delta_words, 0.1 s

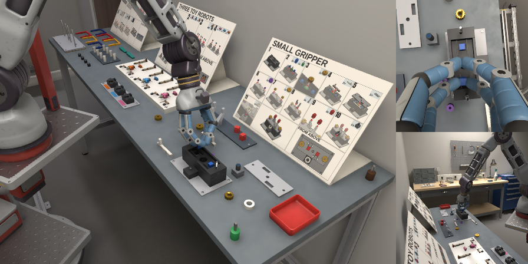R 9 526 727, 21 91 -37, -88 0 -48, 0, tips 18 -6 145, 18 6 145, -18 13 146, -18 -10 146. Camera 619, 0 56 83, 100 0 0

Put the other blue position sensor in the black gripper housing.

R left 2 down 11 ccw 4t500507497i500489495m500486494r500514494
